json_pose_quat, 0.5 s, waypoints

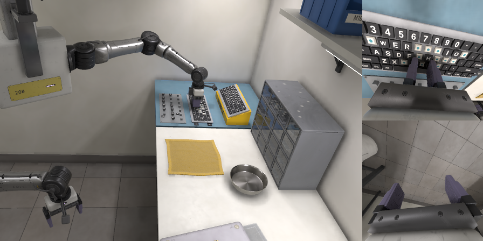R 561 -83 695, 0 0 -100, 0 -100 0, 94. L 289 758 778, 4 -3 -100, 84 -54 5, 24. Camera 1301 -225 1591, -63 55 -55, 61 79 9
{"right": {"position": [0.561, -0.083, 0.695], "rotation": [0.000, -1.000, 0.000, 0.000], "gripper": 0.094}, "left": {"position": [0.289, 0.758, 0.778], "rotation": [0.021, 0.876, 0.481, 0.012], "gripper": 0.024}}

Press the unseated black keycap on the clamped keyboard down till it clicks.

{"right": {"position": [0.560, -0.083, 0.695], "rotation": [0.000, -1.000, -0.001, 0.000]}, "left": {"position": [0.288, 0.758, 0.760], "rotation": [0.018, 0.877, 0.480, 0.011]}}
